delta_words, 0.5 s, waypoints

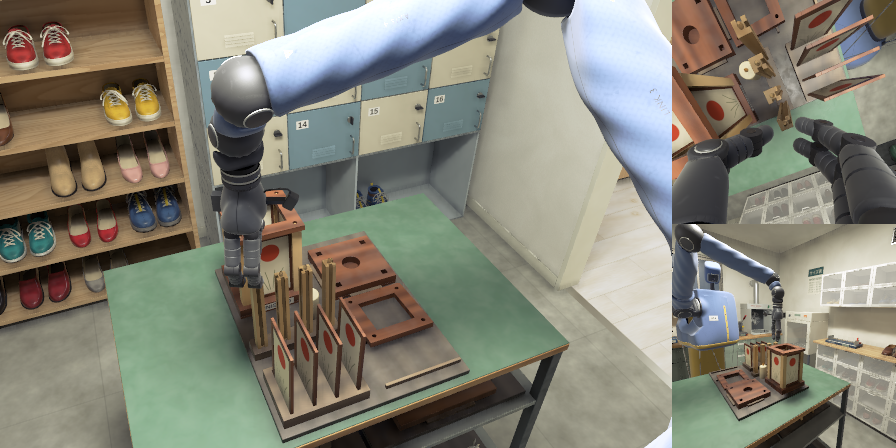R -134 655 731, 1 100 0, -6 0 -100, 26, tips 0 -25 176, 15 24 178, -15 24 178. Base. Camera 880, 1 61 79, 100 -2 0

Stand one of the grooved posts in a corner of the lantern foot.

R down 41 away 1 tipaway 0 close 14t500507500i500492500m500492500 B500500500
